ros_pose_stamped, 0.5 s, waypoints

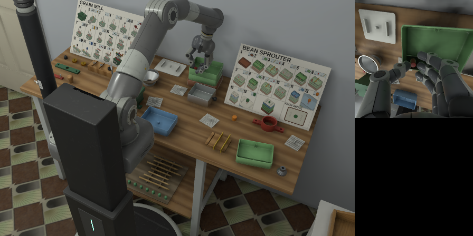R 734 20 128, -6 18 -98, 13 -97 -19, 15, tips 0 -20 175, 30 17 178, 0 18 178, -30 15 178. Base. Camera -669 -621 1282, 63 33 -70, 48 -87 2
pose: {position: {x: 0.7344, y: 0.0198, z: 0.1276}, orientation: {x: -0.993, y: -0.065, z: 0.026, w: 0.093}}
gripper: {position: 0.0153}
thumb: {thumb_x: 0.0000, thumb_y: -0.0202, thumb_z: 0.1754}
index: {index_x: 0.0303, index_y: 0.0169, index_z: 0.1778}
middle: {middle_x: 0.0000, middle_y: 0.0184, middle_z: 0.1783}
ring: {ring_x: -0.0303, ring_y: 0.0153, ring_z: 0.1780}
base: {forward: 0.0000, left: 0.0000, turn_left: 0.000}

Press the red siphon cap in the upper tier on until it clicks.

pose: {position: {x: 0.7342, y: 0.0283, z: 0.1436}, orientation: {x: -0.993, y: -0.057, z: 0.032, w: 0.103}}
gripper: {position: 0.0181}
thumb: {thumb_x: 0.0000, thumb_y: -0.0221, thumb_z: 0.1753}
index: {index_x: 0.0303, index_y: 0.0199, index_z: 0.1778}
middle: {middle_x: 0.0000, middle_y: 0.0202, middle_z: 0.1783}
ring: {ring_x: -0.0303, ring_y: 0.0193, ring_z: 0.1780}
